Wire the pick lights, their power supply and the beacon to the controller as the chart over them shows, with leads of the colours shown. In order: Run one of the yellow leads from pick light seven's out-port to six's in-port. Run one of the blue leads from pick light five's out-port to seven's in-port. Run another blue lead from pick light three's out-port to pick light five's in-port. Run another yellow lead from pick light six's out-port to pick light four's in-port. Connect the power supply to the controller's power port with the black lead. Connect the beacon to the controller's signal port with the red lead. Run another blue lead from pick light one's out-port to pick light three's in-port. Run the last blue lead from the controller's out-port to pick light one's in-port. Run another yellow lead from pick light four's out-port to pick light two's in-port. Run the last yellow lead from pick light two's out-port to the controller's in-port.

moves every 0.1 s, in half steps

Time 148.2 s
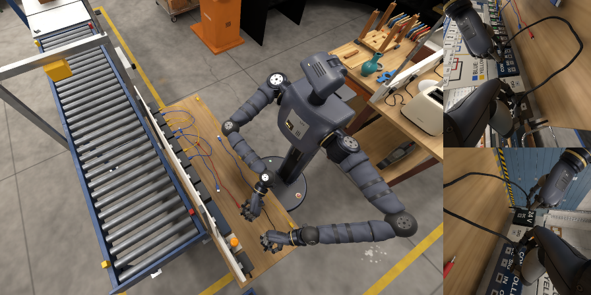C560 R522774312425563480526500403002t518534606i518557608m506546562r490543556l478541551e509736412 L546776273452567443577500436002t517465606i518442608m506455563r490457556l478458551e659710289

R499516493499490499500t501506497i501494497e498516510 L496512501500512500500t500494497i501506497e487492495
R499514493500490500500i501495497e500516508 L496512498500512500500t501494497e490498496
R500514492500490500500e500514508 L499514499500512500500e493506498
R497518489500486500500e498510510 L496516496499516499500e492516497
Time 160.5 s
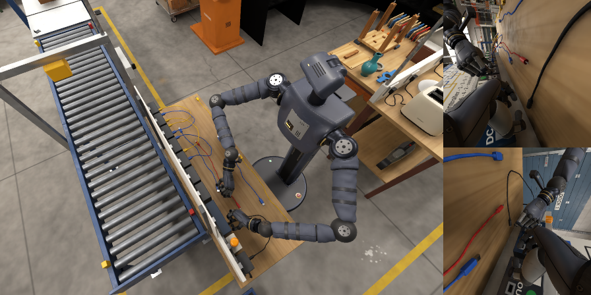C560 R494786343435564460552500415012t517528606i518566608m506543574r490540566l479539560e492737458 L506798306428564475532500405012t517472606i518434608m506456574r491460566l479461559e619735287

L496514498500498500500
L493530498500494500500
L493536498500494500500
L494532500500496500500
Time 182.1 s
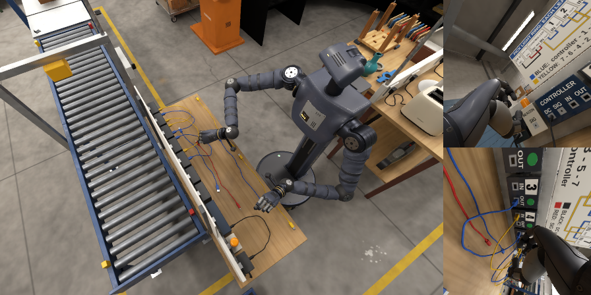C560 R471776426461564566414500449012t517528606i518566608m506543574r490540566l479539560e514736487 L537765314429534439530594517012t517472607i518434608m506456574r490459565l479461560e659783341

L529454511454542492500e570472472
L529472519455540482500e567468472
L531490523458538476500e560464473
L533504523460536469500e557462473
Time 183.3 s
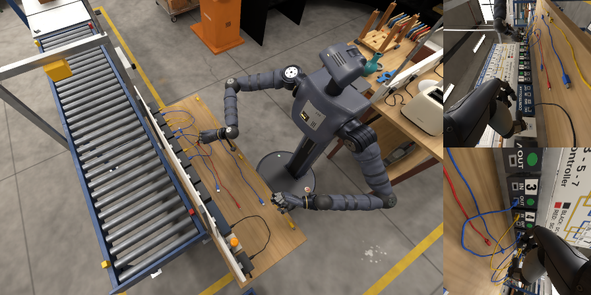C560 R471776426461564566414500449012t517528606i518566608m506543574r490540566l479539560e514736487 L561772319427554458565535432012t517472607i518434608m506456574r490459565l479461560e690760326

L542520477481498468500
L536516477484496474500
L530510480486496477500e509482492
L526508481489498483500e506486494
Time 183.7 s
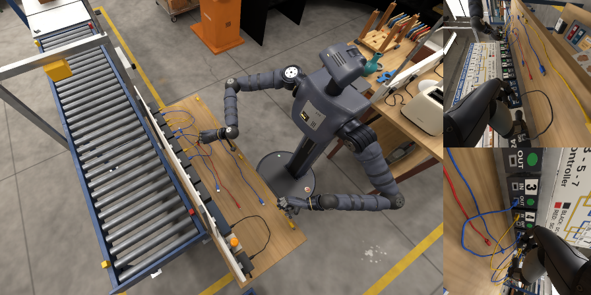C560 R471776426461564566414500449012t517528606i518566608m506543574r490540566l479539560e514736487 L571776314441562448571510430012t517472607i518434608m506456574r490459565l479461560e693754323

L519506485493498487500
L512502492495498491500
L506500497
hold
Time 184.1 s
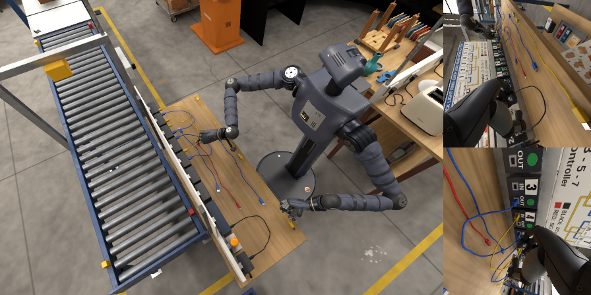C560 R471776426461564566414500449012t517528606i518566608m506543574r490540566l479539560e514736487 L574777311447564444572500431012t517472607i518434608m506456574r490459565l479461560e694752323

hold
hold
B504500500
B514500500
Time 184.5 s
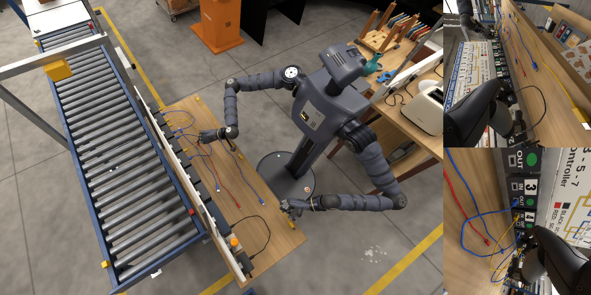C560 R471775426460564565414499449012t517528606i518566608m506543574r490540566l479539560e514736487 L574777310447564444572500431012t517472607i518434608m506456574r490459565l479461560e694752322

B523500500
B524500500
B514500500
hold
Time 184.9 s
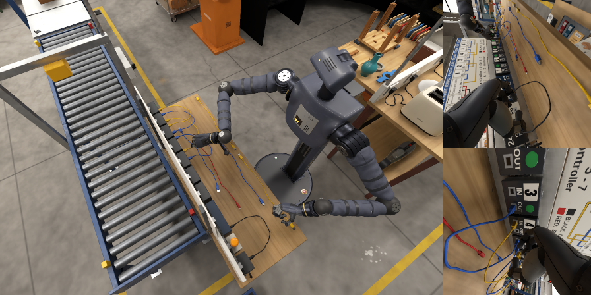C560 R462777421461564566414500449012t517528606i518566608m506543574r490540566l479539560e507736483 L565778305448565445572500431012t517472607i518434608m506456574r490459565l479461560e687752318

hold
R513492507 L504480513499488501500 B500500500
R501500501 L483472511500476500500
R497506500 L460472513501468499500
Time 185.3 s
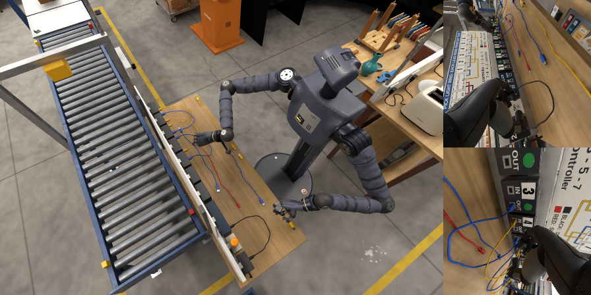C560 R464775422461564565414499449012t517528606i518566608m506543574r490540566l479539560e507736483 L565774307454564439580500440012t517472607i518434608m506456574r490459565l479461560e683758320

R503502503 L449474521500464500500
R513496507 L444476534499464501500
R517494512 L438480542499464501500
R515496510 L430490542500464500500
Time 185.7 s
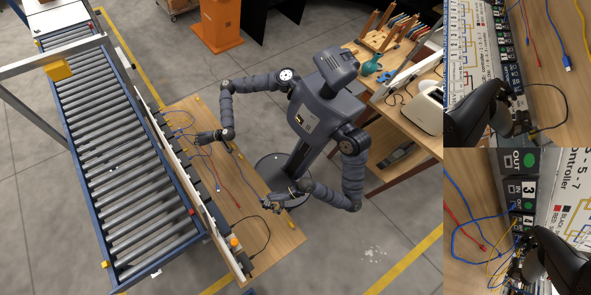C560 R467775424460564565414499449012t517528606i518566608m506543574r490540566l479539560e507736484 L552769314472564429593500464012t517472607i518434608m506456574r490459565l479461560e658776326

R511498509 L423502541500464500500
R511496506 L423510541500464500500
R514494509 L428514541500464500500
R515494510 L434520541500466500500
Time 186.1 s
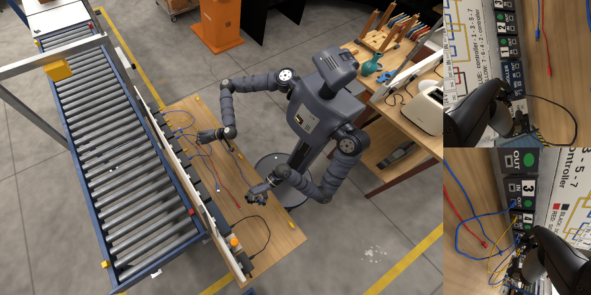C560 R469774425460565565414500449012t517528606i518566608m506543574r490540566l479539560e507736486 L537772323492565424600500490012t517472607i518434608m506456574r490459565l479461560e629784339

R514494509 L438528537499466501500e417496538
R511494506 L443536530499466501500e428482511
R508496503 L448540524499466501500e435482515
R507496502 L458542520500466500500
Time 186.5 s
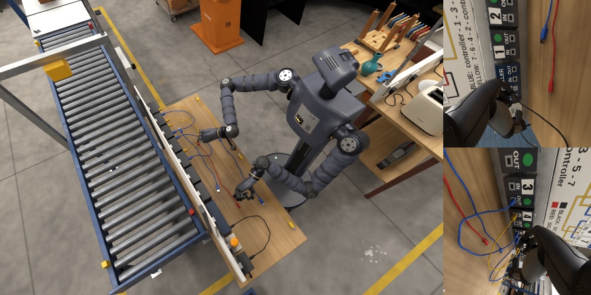C560 R471773426461564565414500449012t517528606i518566608m506543574r490540566l479539560e507736488 L525780329512564424599501517012t517472607i518434608m506456574r490459565l479461560e612782345

R507498504 L467544518500466500500
R507500504 L474546514500464500500
L479548509500466500500
R503504500 L486546505500474500500e473488518
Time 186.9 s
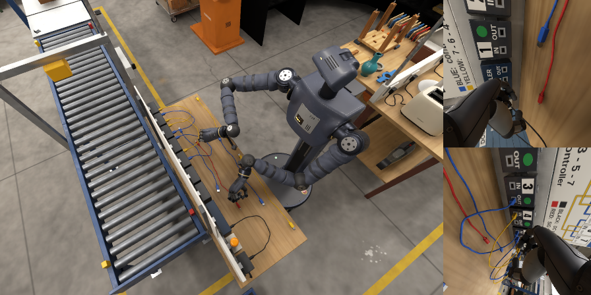C560 R472773427461565565414500449012t517528606i518566608m506543574r490540566l479539560e508736488 L521790332532564430591500542012t517472607i518434608m506456574r490459565l479461560e602780355

R501508499 L493540501499482501500e483488497
R501508499 L499532499e494494494
R500508500 L500524500501498501500e501500499
L500514500
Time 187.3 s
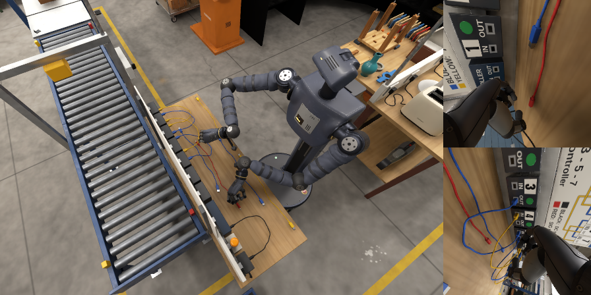C560 R473775427461564566414500449012t517528606i518566608m506543574r490540566l479539560e508737488 L520796332536564432588501547012t517472607i518434608m506456574r490459565l479461560e600778355

hold
hold
hold
L500516494501494499500e492494494
L500534489501486499500e486488491
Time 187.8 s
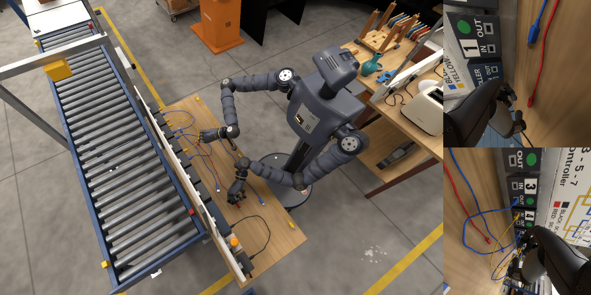C560 R473775427461564566414500449012t517528606i518566608m506543574r490540566l479539560e508737488 L520798332537564433587501548012t517472607i518434608m506456574r490459565l479461560e600778354

L499540487501486499500e487490495
L499538490501490499500e490492496
L499530496e495494491
L500522497e499496490
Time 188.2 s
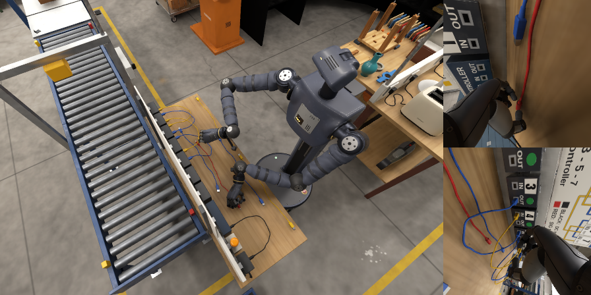C560 R472775427461564566414500449012t517528606i518566608m506543574r490540566l479539560e508737488 L520806330543564436583499555012t517472607i518434608m506456574r490459565l479461560e597776353

L501514499
hold
hold
Lt501496500i500504500
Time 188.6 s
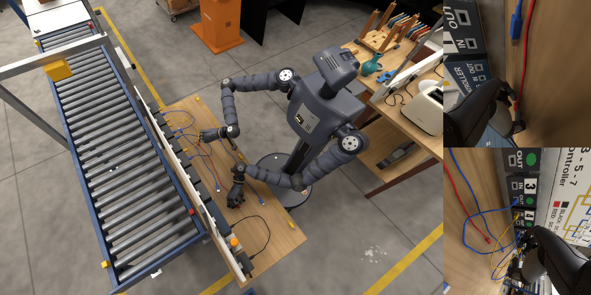C560 R473775427461564565414500449012t517528606i518566608m506543574r490540566l479539560e508737488 L520807330542564436583500555012t517472606i518434607m506456574r490459565l479461560e597776352

Lt501495500
Li500505500
Li501505500
hold
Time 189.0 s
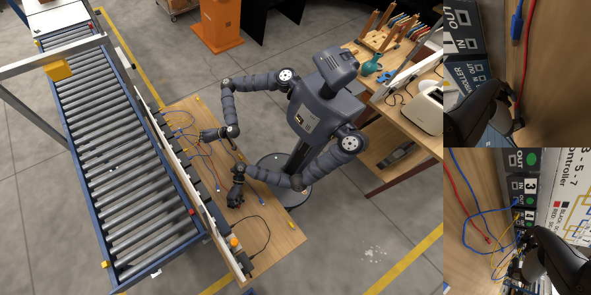C560 R473775427461564566414500449012t517528606i518566608m506543574r490540566l479539560e508737488 L520807330542565436584500555007t517468606i518436608m506456574r490459565l479461560e597776352

Lt501499500i501505500
Lt501498500i501505500
hold
Lt500497500i500505500
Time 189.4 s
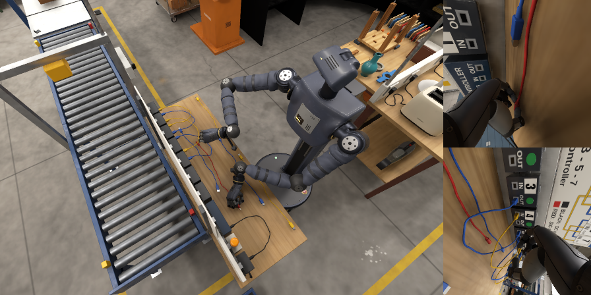C560 R473775427461564566414500449012t517528606i518566608m506543574r490540566l479539560e508737488 L520806330542565436584500555003t517466606i518439608m506456574r490459565l479461560e597776352

Li500505500
Lt500502500i500501500
Lt501499499i501503498m500500499
Lt501496497i501506497m500500497r500500497l500500498
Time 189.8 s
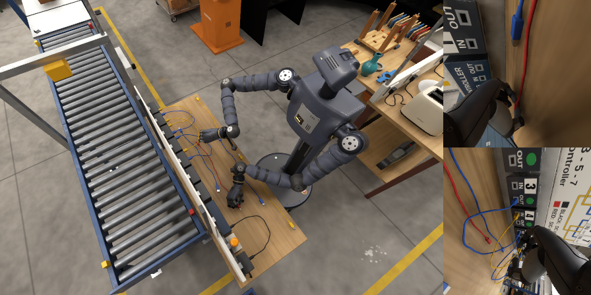C560 R473775427461564566414500449012t517528606i518566608m506543574r490540566l479539560e508737488 L520807330542565436583500555003t517466606i518440607m507456574r490459565l479461559e597776352

Lt501493497i501508496l501500497
Lm500500497r500500497
Lm500500497r500500497l501499497
L503504500m500500497
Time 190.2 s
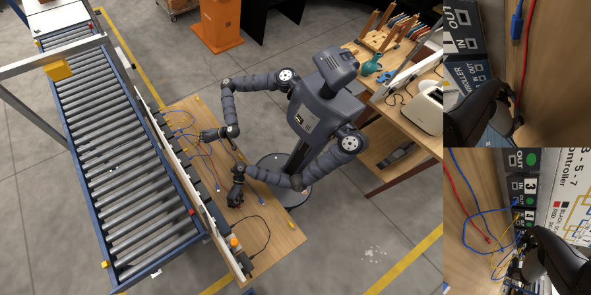C560 R473775427461564566414500449012t517528606i518566608m506543574r490540566l479539560e508737488 L520807330542565436583500555001t517465605i518441607m507456570r490459561l479460556e597776352

L504494499m500500497r500500497l500500498
R501500499500498500500 L509480495m500500497r500500497l500500498
R501500499500496500500 L516460490m500500497l500500498
R503500497500494500500 L527448491t500497499i501504499m500500497r500499498l500499498
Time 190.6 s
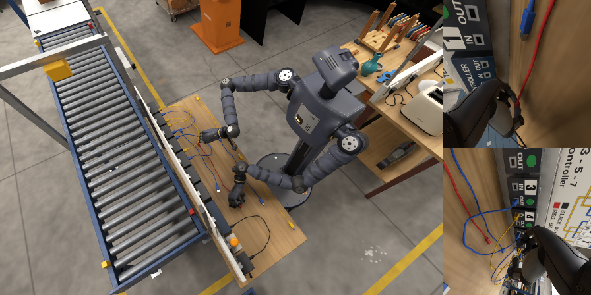C560 R473775427459565565415500447012t517528606i518566608m506543574r490540566l479539560e508737489 L522801328542565436584500555001t518465606i518441607m507456566r491460558l479460553e598776350

R507500493500494500500 L548446487500502500500t500498499
R510500485500494500500 L570452481m500499499r499498499l500499499
R516500474500492500500 L585466477t500497499m500499499l500499499
R522502462501492501500 L593480473499500499500t500495498i500505498r499499499
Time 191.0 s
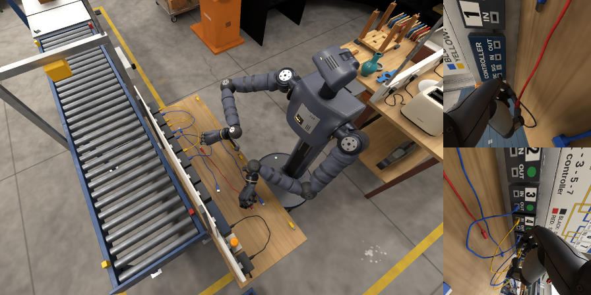C560 R475775423456564562418500443012t517528606i518566608m506543574r490540566l479539560e508737487 L538792324541565436584500554002t517466606i519442608m507455564r490458557l478459552e609779343

R528506454501494501500 L596494470i501506497m500500499r500499499e587526481
R530510447500494500500 L594504468500500500500t501494497m500500499e597536509
R534516440 L590512464t501493497i501507496e600536524
R538522436500496500500e502518432 L586516460499500499500i501507496e596520508
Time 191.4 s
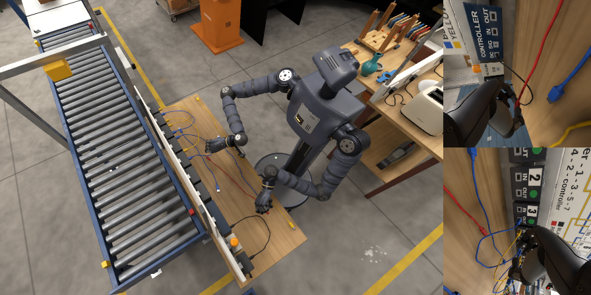C560 R481777412454564561420500440012t517528606i518566608m506543574r490540566l479539560e507741476 L556792318540565436585500553002t518465606i518442608m507455563r490457556l478459551e630786342

R538532433500496500500e506520431 L576518455t501492496i502508496
R537540432500496500500 L563518453t500494497i501506497
R534544437500496500500 L549516456t500496498i500504498
R530546444 L539514460m500500501
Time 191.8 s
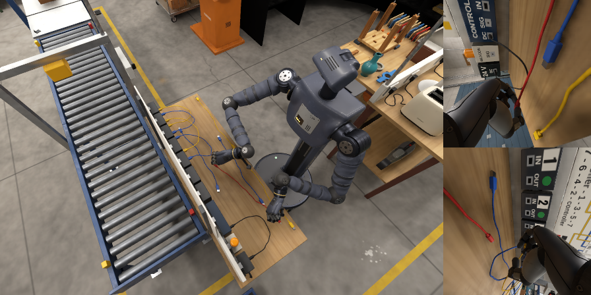C560 R490786396452564560422500437012t517528606i518566608m506543574r490540566l479539560e510746461 L571797307541565435585500553002t517466606i518442608m507455563r490457556l478459551e646785339

R527544453499498501500 L531512465t500496499i501504498r500500501l500500501
R525544460 L525510471500502500500m500500502
R519540465500496500500 L519508474
R515534472 L515506478
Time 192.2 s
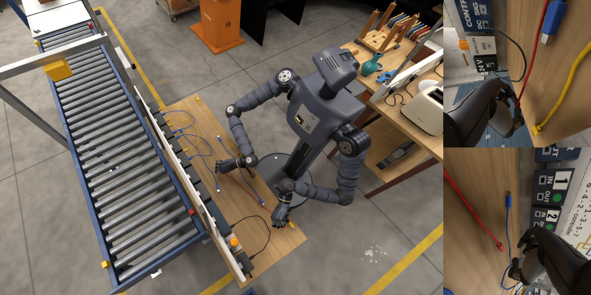C560 R494796388451564559423500436012t517528606i518566608m506543574r490540566l479539560e515752452 L576799301540565435585500552002t517466606i519442608m507455565r490457557l478459552e654783336

R507520485 L509502486
hold
R501500501
L499500501
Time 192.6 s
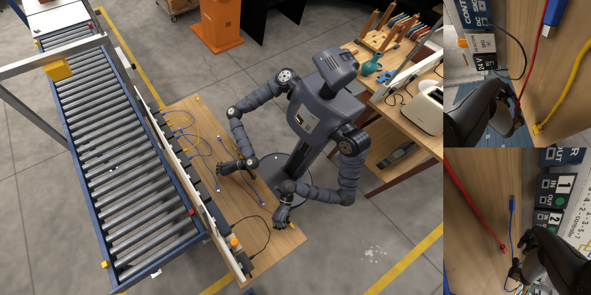C560 R495797386451564559423500436012t517528606i518566608m506543574r490540566l479539560e516753450 L577799300540564435585500552002t517466606i519442608m507455565r490457557l478459552e656782335

hold
hold
hold
R499516499499494499500e497498506
R496532498499488499500
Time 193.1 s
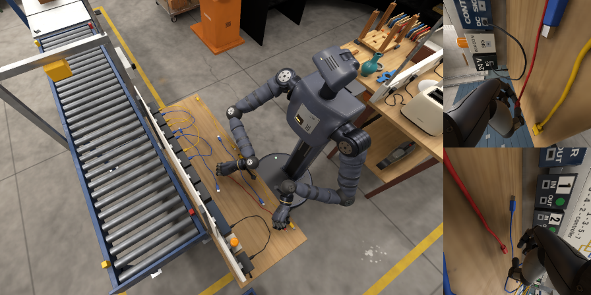C560 R495799386450564558424500435012t517528606i518566608m506543574r490540566l479539560e516753451 L577799299540564435585500552002t517466606i519442608m507455565r490457557l478459552e656782335

R496536498499488499500
R497534500499492499500
R500528500500496500500
R500522500500498500500
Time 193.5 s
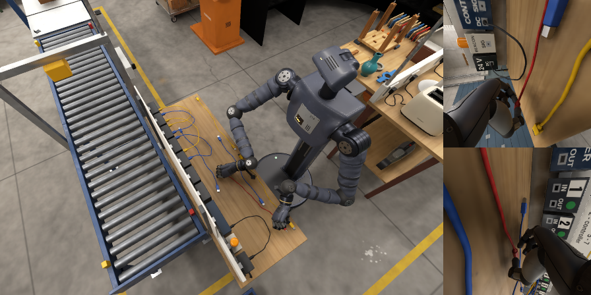C560 R494805386447565554428500430012t517528606i518566608m506543574r490540566l479539560e517755452 L576799300540564435585500552002t517466606i519442608m507455565r490457557l478459552e656782335

hold
hold
hold
Rt501503500i500496500
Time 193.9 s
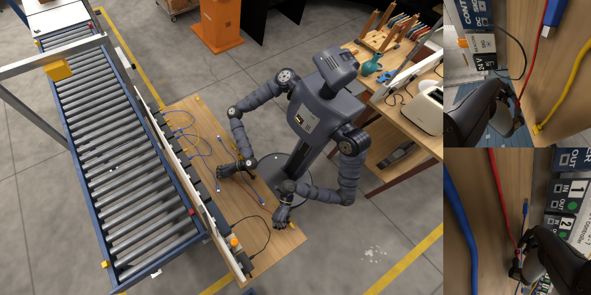C560 R494807386446565554429500430011t517528606i517566608m506543574r490540566l479539560e517755452 L577799300540564435585500552002t517465606i519442608m507455565r490457557l478459552e656782335

Rt501504500i501495500
hold
R501506501t501503500i501495500
Ri501495500
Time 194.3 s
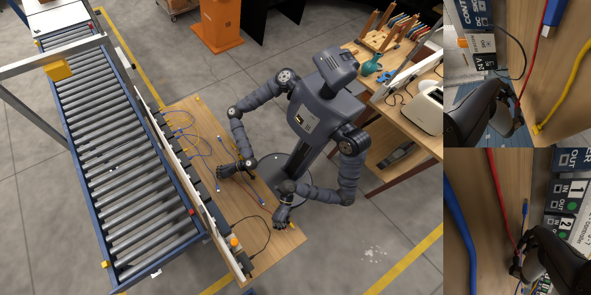C560 R494806385446565554429499430005t517532606i518562608m506543574r490540566l479539560e517755452 L577799300540564435585500552002t517465606i519442608m507455565r490457557l478459552e656782335

Rt500502500i500495500
Rt500502500i500495500
Rt500503500i501494500
hold
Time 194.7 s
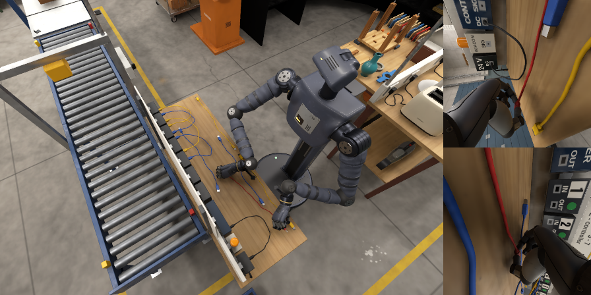C560 R494806385446565554429499430002t517534607i518559609m506543574r490540566l479539560e517755452 L577799300540565435585500552002t517465606i519442608m507455565r490457557l478459552e656782335

Rt500499500i500498499
Rt501502498i501496497m500500498r500500499l500500499
Rt501505497i501493496m500500497r500500497l501500497
Rt501507497i501492496m500500497
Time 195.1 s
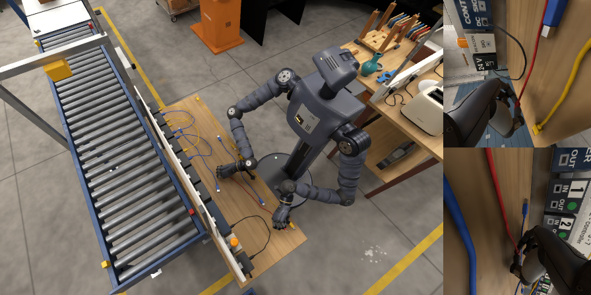C560 R494807385446565554429499430001t517535605i518559608m506543572r490540564l479539558e517755452 L577799300540564435585500552002t517466606i519442608m507455565r490457557l478459552e656782335

Rm500500497r500500497l501501497
Rm500500497r500500497l501500497
Rm500500497l500500498
Rm500500497r500500497l500500498
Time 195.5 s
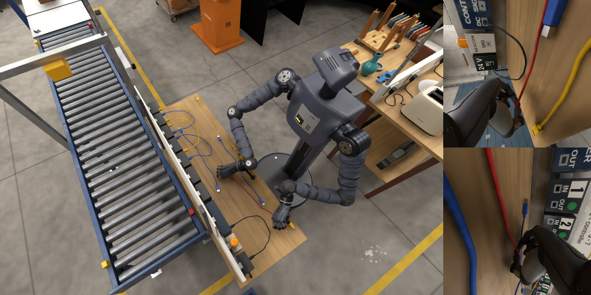C560 R494807385446565554429499430001t517535606i518559608m506543568r490540560l479539555e517755452 L577799300540564435585500552002t517465606i519442608m507455565r490457557l478459552e656782335

hold
Ri502492497m500500497r500501497l500501498
R501504504t501508496i502491496m500500497l500501498 L500498500t501496498r500501500
R503490503500496500500i502490495m500500497 L500488500500504500500t501495498i501505498m500500499
R503472503500494500500t501509496m500501498r500501499l500501499 L499474501500508500500r500500499l501500499
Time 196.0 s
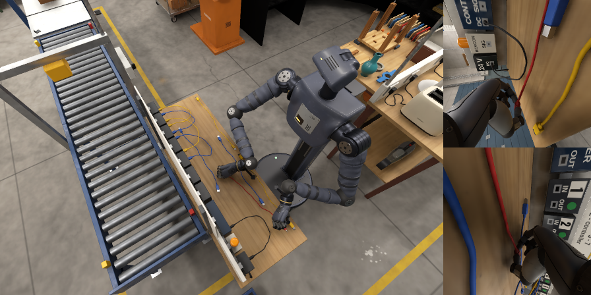C560 R494806386446565553430499429001t518535606i519558608m507543564r490541557l479541552e517755453 L577798299539565435586500551002t518466606i519442608m507455565r490458557l478459552e656782334

R503446500497490500500t501508496i501491495l500501499 L497456503500512500500
R507428496497486500500t501505498i501494498m500501499r499501499e476464515 L494442500500516500500m500500499l500500499
R512412489497482500500t501504498i501495498m500501499r499501499e473454512 L487428498500522500500
R517402483497478500500t500504498e476454509 L480420497500528500500
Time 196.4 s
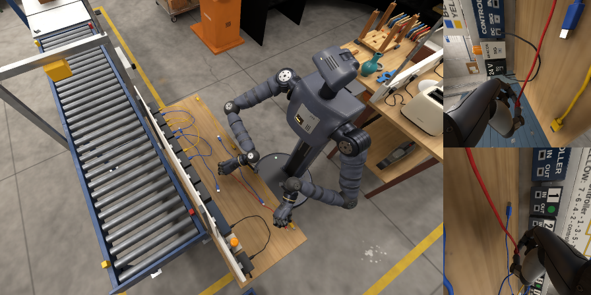C560 R496791384440566546438498422002t518535606i519558608m506545563r490542556l478542551e512748456 L575786299531564430591500540002t518465607i519442608m507455564r490458557l478459551e656779329

R525400474494474500500r500501499e479456504 L473420498501532499500
R531404465494470500500e483460497 L467424501501534499500t500495497i500505497
R534414457494468500500e486462491 L463434502500536500500t501494497i501506497m500500499
R538428450493468501500e492466480 L462444500500538500500t500492496i501507496
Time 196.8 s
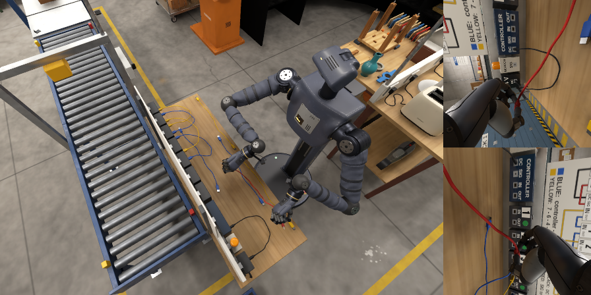C560 R502771376432568529456494410002t518535606i519558608m506545562r490543556l478542551e508739456 L567770299513565425599499516002t518466606i518442608m507455563r490458557l478459551e653773321

R540446446493468501500 L459460500501538501500i502508495r500499499
R537460443493468498500 L456472497501538501500t501490495i502509495
R535476441493468498500 L455486496500538500500i502510494
R533488444492468500500 L453496497500538500500
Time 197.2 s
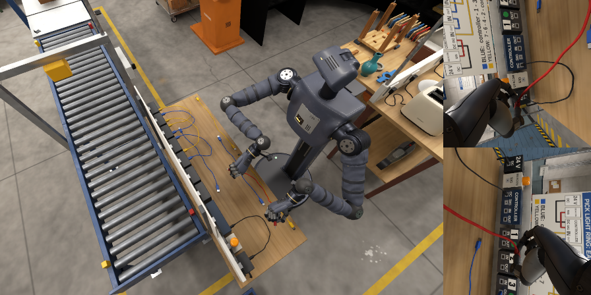C560 R509762365428569511476490403002t518535606i519558608m506545562r490543556l478542551e508735451 L558763299494565424600499491001t517465606i519442608m507455563r490457556l478459551e652767315

R528500446492468500500t501505498i501494497 L453506497503538500500t501490495
R525510445492468500500t501506497i501493496e502500496 L455516496503538500500
R520520448493468501500t501507497i501492496 L456526492501538501500
R514526451493468501500t501508495i502491495 L458532490501538501500
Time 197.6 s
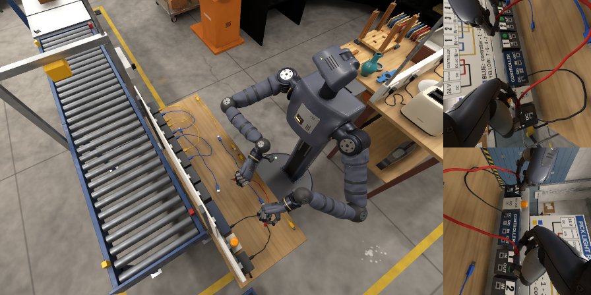C560 R515763350428568487503484401002t518535606i518558608m506545562r490543556l478542551e508735450 L546766298471565430592498460002t517465606i519442608m507455563r490457556l478459551e653763311

R508534456492466500500t501510495 L461538491501540501500
R502540462492466500500i502490495 L463544491500540500500
R495542466492468500500i501490494 L466546488500538500500
R492542469493468498500 L468546486501538499500
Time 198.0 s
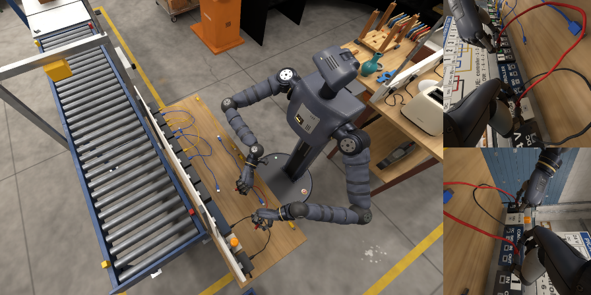C560 R517770340433566466526479406002t518535606i519558608m506545562r490543556l478542551e509739452 L537774297452566442576498435002t517465606i519442608m507455563r490457556l478459551e654758307

R488544473493466498500 L472546485503538500500
R484542477492468500500 L476542484501538501500
R478538482492472500500 L476538484500534500500
R475534485494476500500 L474532484500528500500t501493496i501507496
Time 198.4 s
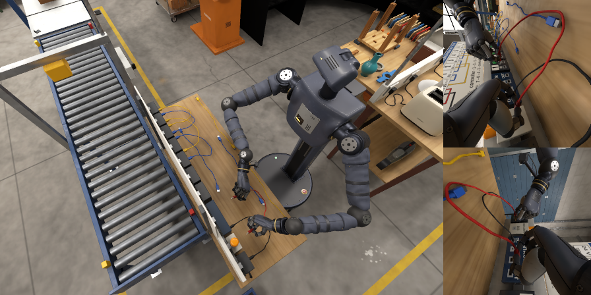C560 R515778335442565450545475414002t518535606i519558608m506545562r490543556l478542551e509740455 L532782294440566455559499419002t517465606i519442608m507455563r490457556l478459551e650755305

R471522484497486500500 L471520484500516500500t501495498i500505498
R469510482t500507496i501493496 L468510484
R474504484t500504498i501495498 L473504487
R480500488 L482502490i501505497
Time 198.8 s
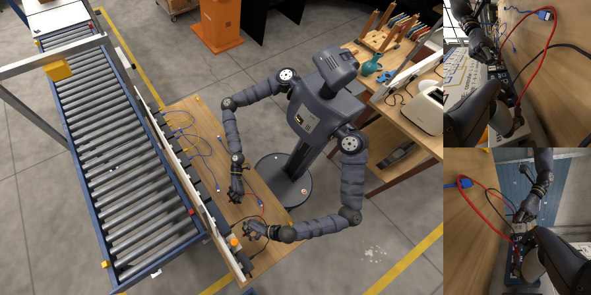C560 R508782330447564444552473419002t518534606i518558608m506545562r490543556l478542551e509739453 L524787290435566462550499414002t518466607i518442608m507455563r490457556l478459551e641757306

L490500493
R497498500
R500500500
L501498501
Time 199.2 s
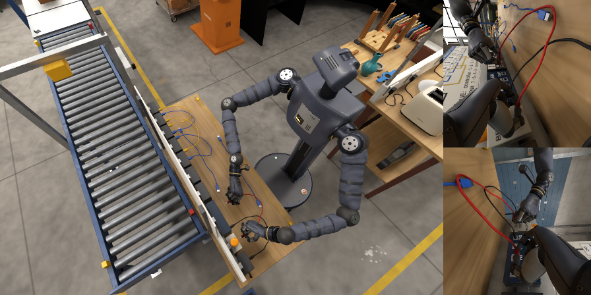C560 R507782329447564444552473419002t518534606i519558609m506545562r490543556l478542551e508738452 L523787289436566462550499414002t518466607i518442608m507455563r490457556l478459551e640757306

hold
L500500494
L496500487503500500500
L495498486504498499500
